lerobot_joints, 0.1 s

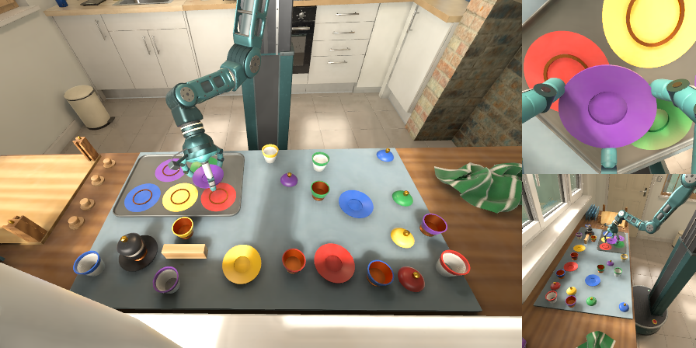R joints 36 15 83 36 -78 117, 457 -195 73, 1 1 -100, -91 -42 -1, 94, tips 0 -57 152, 47 27 152, -47 27 152. Torso joints 811. Base. Camera 947 -1 628, -66 -3 -75, -1 100 -4
{"j1.pos": 35.9, "j2.pos": 14.7, "j3.pos": 82.7, "j4.pos": 35.5, "j5.pos": -77.8, "j6.pos": 117.5, "grip.pos": 64, "thumb_x.pos": 0.0, "thumb_y.pos": -57.2, "thumb_z.pos": 152.2, "index_x.pos": 47.2, "index_y.pos": 27.3, "index_z.pos": 152.4, "middle_x.pos": -47.2, "middle_y.pos": 27.3, "middle_z.pos": 152.4, "t1.pos": 811.2, "forward.pos": 0.0, "left.pos": 0.0, "turn_left.pos": 0.0}

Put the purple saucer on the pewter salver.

{"j1.pos": 43.6, "j2.pos": 15.8, "j3.pos": 81.2, "j4.pos": 35.6, "j5.pos": -77.6, "j6.pos": 117.2, "grip.pos": 54, "thumb_x.pos": 0.0, "thumb_y.pos": -50.3, "thumb_z.pos": 151.9, "index_x.pos": 39.0, "index_y.pos": 22.7, "index_z.pos": 151.7, "middle_x.pos": -38.7, "middle_y.pos": 22.5, "middle_z.pos": 151.7, "t1.pos": 811.2, "forward.pos": 0.0, "left.pos": 0.0, "turn_left.pos": 0.0}
